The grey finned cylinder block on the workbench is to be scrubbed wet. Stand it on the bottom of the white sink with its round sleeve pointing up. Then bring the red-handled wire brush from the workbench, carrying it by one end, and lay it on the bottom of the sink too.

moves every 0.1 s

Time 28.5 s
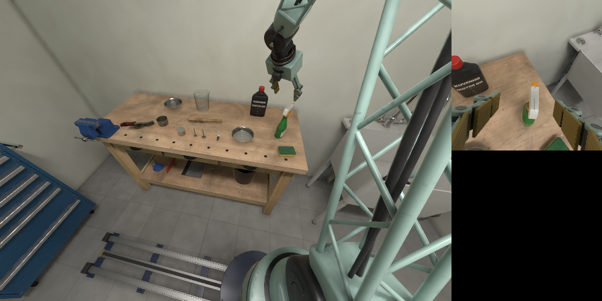C548 R579601438540583539571499429104e548457313

B519560572
B521555568
B521550563
B521544558
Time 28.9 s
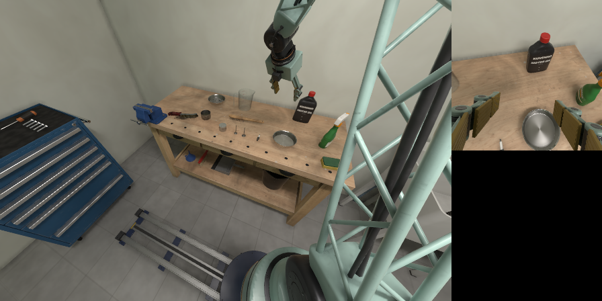C548 R579601438540583539571499429104e548457313

B520538552
B519532545
B517525538
B513519529
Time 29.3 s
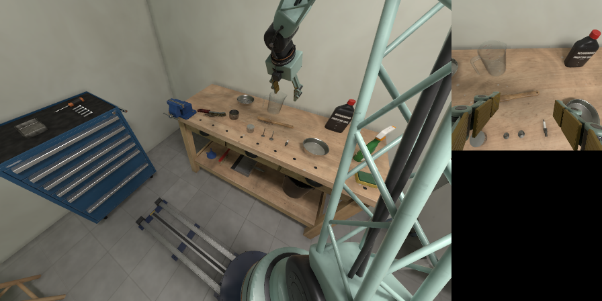C548 R579601438540582540571499429104e548457313

B509513521
B506508512
hold
hold
